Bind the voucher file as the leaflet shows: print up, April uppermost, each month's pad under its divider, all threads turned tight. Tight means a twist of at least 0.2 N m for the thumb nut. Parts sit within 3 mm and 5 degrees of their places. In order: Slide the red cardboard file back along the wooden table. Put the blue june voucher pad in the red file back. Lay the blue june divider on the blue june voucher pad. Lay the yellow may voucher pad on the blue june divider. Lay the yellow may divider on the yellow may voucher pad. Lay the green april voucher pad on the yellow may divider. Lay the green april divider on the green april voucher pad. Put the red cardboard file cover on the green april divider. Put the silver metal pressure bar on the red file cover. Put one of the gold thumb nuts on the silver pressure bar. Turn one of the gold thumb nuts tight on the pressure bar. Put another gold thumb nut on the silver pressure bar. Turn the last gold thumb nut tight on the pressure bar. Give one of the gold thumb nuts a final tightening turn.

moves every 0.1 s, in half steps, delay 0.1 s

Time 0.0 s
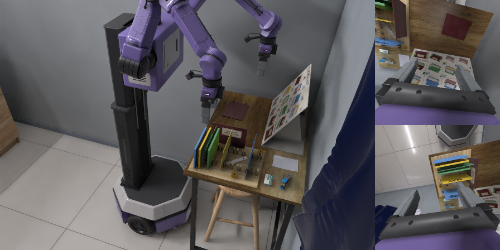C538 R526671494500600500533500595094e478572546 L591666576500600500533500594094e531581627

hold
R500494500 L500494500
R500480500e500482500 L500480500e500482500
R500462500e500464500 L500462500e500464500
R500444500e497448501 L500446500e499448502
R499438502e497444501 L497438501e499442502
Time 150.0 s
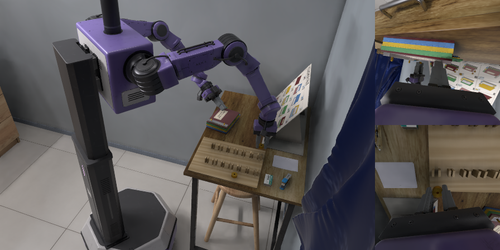C538 R590733521500600500401500512025e541610506 L555732593560550437573500569000e469640623

R431464561499392502500e478448511
R425478569499380502500e482462513
R424486571501376503500e484472514
R423488572502374501500e484476514
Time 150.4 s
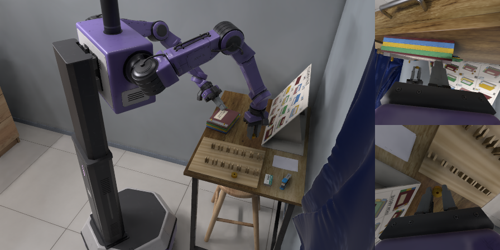C538 R579725531500600499411500454025e538601508 L555732593560550437573500569000e469640623

R421488571502374501500
R421488571500376500500
R424486571500376500500
R424488571500376500500
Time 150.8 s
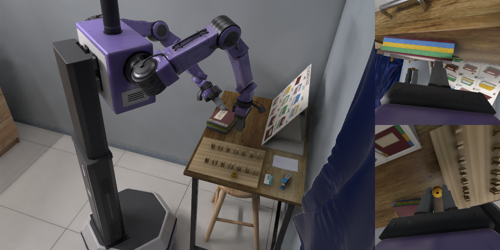C538 R568723541500600500455500411025e535597510 L554732593560550437573500569000e469640623

R422488570500376500500
R422488570501376503500
R423488572501376503500
R424488571501376503500
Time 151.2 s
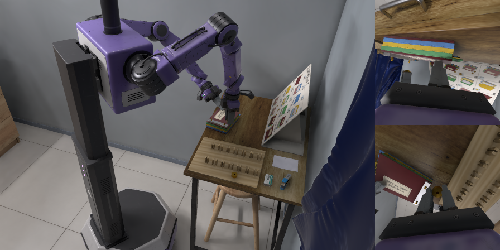C538 R554721554500600499531499405025e533596513 L555732593560550437573500569000e469640623

R428488568500380500500
R431490563500388500500
R439490556500404500500
R449494545502418501500
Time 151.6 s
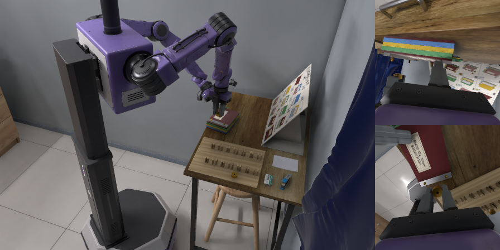C538 R544720563500600499579499438025e532597515 L555732593560550437573500569000e469640623

R464498533502438501500
R478506520502454501500
R490506510500472500500
hold
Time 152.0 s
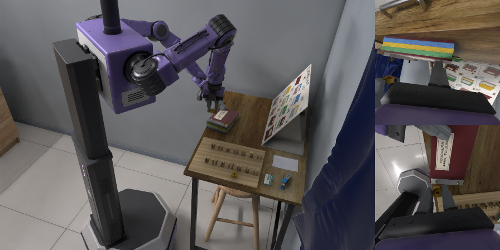C538 R537719569500600500596500474025e533599517 L554732593560550437573500569000e469640623

hold
hold
hold
L500502500
L500508500
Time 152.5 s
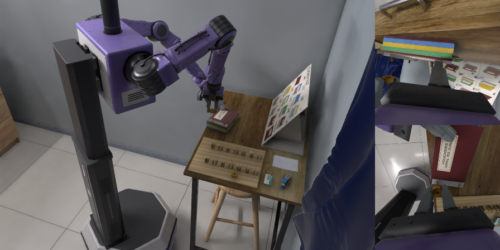C538 R536720570500600499598499480025e533600517 L555732593560550437573500569000e469640623

L500512500
L498514499
hold
L498512499
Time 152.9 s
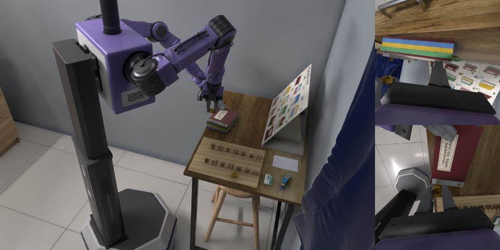C538 R536719570501600500598499480025e533600517 L555732593560549437573499569000e468641623

R502502501
hold
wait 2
R502512501
R502526501502500501500
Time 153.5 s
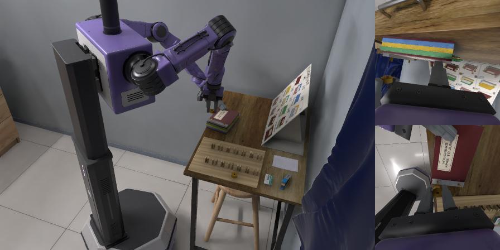C538 R536720570501600500598499480025e533600517 L555732593560549437573499569000e468641623

R502538501
R501542503
R501538503
R501530503
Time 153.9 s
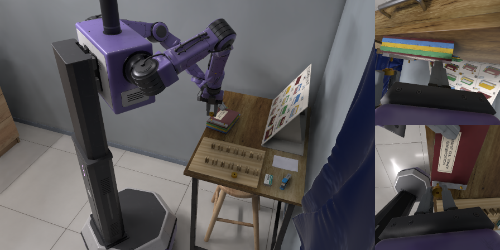C538 R536725570500600500598500480025e533603519 L555732593560549437573499569000e468641623

R502520501
hold
hold
hold
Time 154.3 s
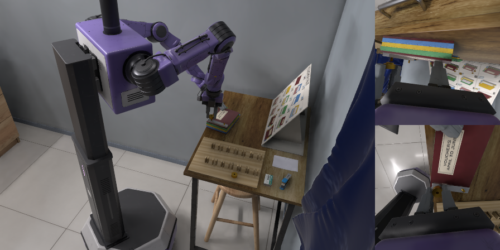C538 R536728570500600500598500480025e533606520 L555732593560549437573499569000e468641623

hold
hold
hold
R504500502
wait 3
R501502503
R501504503
R501508503499500502500
R502510501
R502510501
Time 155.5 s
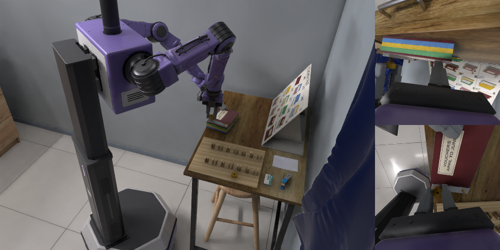C538 R536729570500600500598500480025e533607520 L555732593560549437573499569000e468641623

R502510501
R502510501
R502510501
R502508501
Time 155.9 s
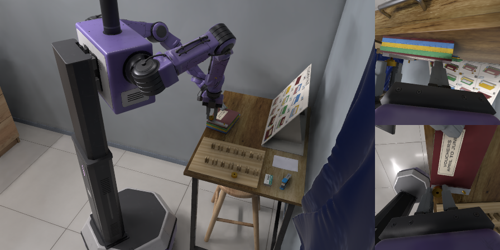C538 R536730570500600500598500480025e534608521 L555732593560549437573499569000e468641623

R502500501
hold
hold
hold
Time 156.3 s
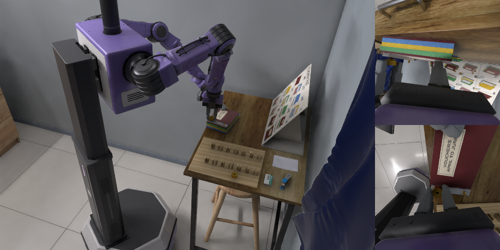C538 R536731570500600500598500480025e534608521 L555732593560549437573499569000e468641623

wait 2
R501502503500548500500
R501502503500596500500
R502502501500634500500
R502500501498648499500
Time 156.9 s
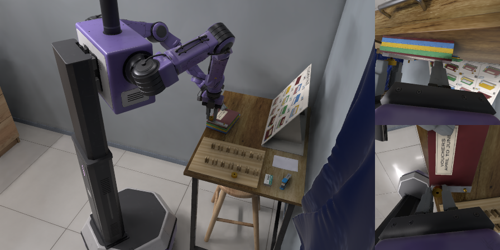C538 R536731570500600500595500468025e532607523 L555732593560549437573499569000e468641623

R502500501498652499500
R502500501498654499500
R502500501500654500500
R504500502498654499500
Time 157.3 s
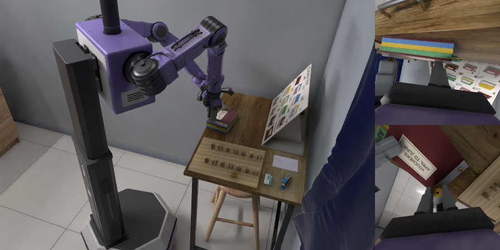C538 R536731570499600500542500409025e526604529 L555732593560549437573499569000e468641623

R504500502498654499500
R504500502498654499500
R504500502498654499500e469496524
R504500502498654499500e481498515
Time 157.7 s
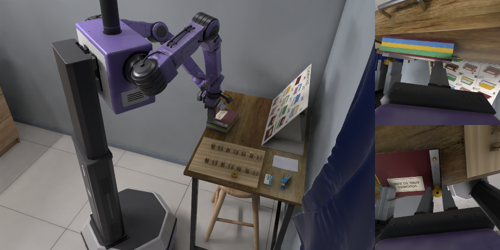C538 R536731570500600501459500409025e519602535 L555732593560549437573499569000e468641623

R504500502498654499500e492500507
R504500502500654500500e499500502
R504500502500654500500e500500500
R504500502500654500500e500500500
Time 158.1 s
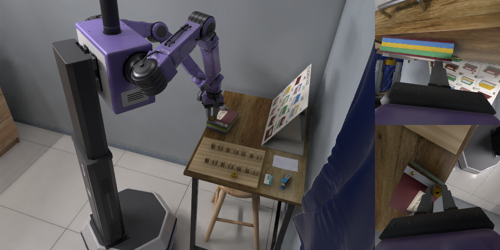C538 R536731570500600500402500482025e517602537 L555732593560549437573499569000e468641623

R504500502500654500500e500500500
R504500502500654500500e501498498
R504500502500654500500e501498498
R504500502500654500500e500500500
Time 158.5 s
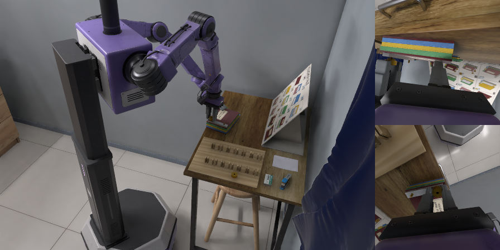C538 R536731570500600500422500563025e517602537 L555732593560549437573499569000e468641623

R504500502500654500500e500500500
R504500502500654500500e500500500
R504500502498654499500e500500500
R504500502498654499500e500500500
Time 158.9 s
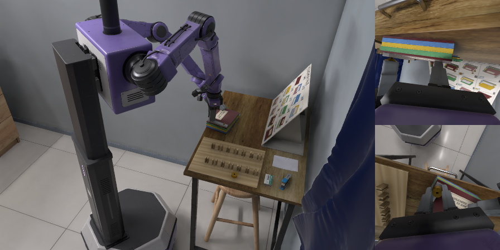C538 R536731570500600500497500600025e517602537 L555732593560549437573499569000e468641623

R504500502498654499500e500500500
R504500502500648500500e500500500
R504500502500608500500
hold
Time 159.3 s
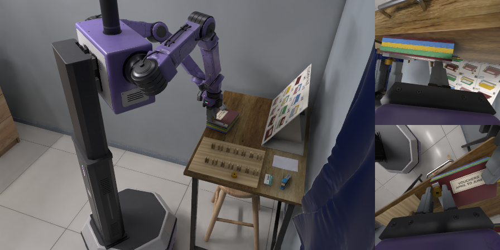C538 R536731570500600500573500568025e517602537 L555732593560549437573499569000e468641623

hold
hold
hold
hold
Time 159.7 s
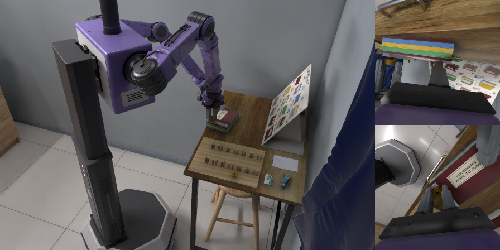C538 R536731570500600500589500546025e516602537 L555732593560549437573499569000e468641623

R502500501500452500511e516500486
R502500501500402500500
R502502501500362500500
R502502501500348500500
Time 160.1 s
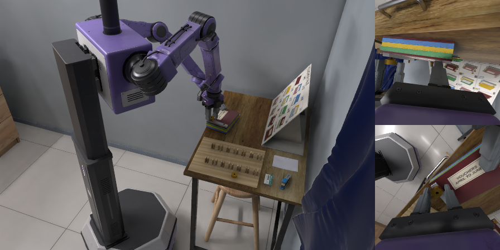C538 R536731571500600500578500563036e518602536 L555732593560549437573499569000e468641623

R502502501500342500500e546512461
R502502501500342500500
R502502501500342500500
R502502501500342500500
